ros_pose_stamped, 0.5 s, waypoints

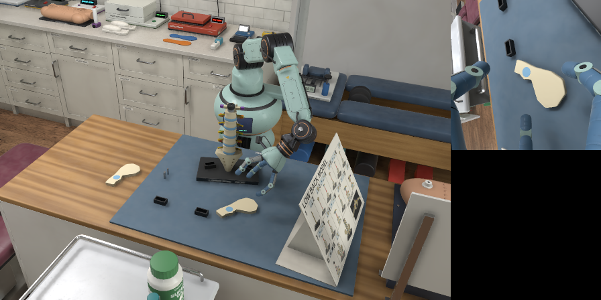R 614 226 120, 44 -58 -69, -42 54 -73, 101, tips 0 -58 147, 51 29 146, -50 29 147. Base. Camera 1744 541 1054, -77 -28 -57, -36 93 3
pose: {position: {x: 0.6141, y: 0.2260, z: 0.1198}, orientation: {x: -0.294, y: 0.870, z: -0.376, w: 0.124}}
gripper: {position: 0.1007}
thumb: {thumb_x: 0.0000, thumb_y: -0.0585, thumb_z: 0.1467}
index: {index_x: 0.0505, index_y: 0.0293, index_z: 0.1465}
middle: {middle_x: -0.0504, middle_y: 0.0290, middle_z: 0.1467}
base: {forward: 0.0000, left: 0.0000, turn_left: 0.000}

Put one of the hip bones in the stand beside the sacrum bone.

pose: {position: {x: 0.6228, y: 0.2450, z: 0.0680}, orientation: {x: -0.334, y: 0.844, z: -0.390, w: 0.155}}
gripper: {position: 0.1008}
thumb: {thumb_x: 0.0000, thumb_y: -0.0587, thumb_z: 0.1466}
index: {index_x: 0.0510, index_y: 0.0289, index_z: 0.1465}
middle: {middle_x: -0.0506, middle_y: 0.0292, middle_z: 0.1466}
base: {forward: 0.0000, left: 0.0002, turn_left: 0.000}
